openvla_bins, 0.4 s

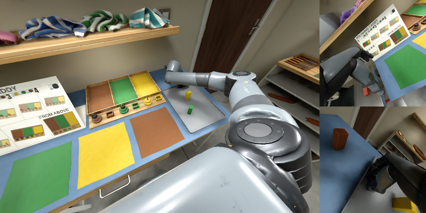R 164 -161 829, -1 62 79, 87 -38 31, 40, tips 17 19 123, 26 75 125, 6 75 125, -13 40 67. L -628 240 176, 0 61 79, 43 71 -56, 96, tips 17 13 122, 29 -106 123, 6 -107 125, -18 -107 121. Base. Head -26 52. Camera 1393, 0 -62 -78

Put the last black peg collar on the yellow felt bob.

128 128 128 128 128 128 80 128 132 128 127 124 128 128 124 128 128 128 128 128 128 128 128 128 128 255 128 128 128 128 128 128 128 128 128 128 128 128 128 128 128 128 128
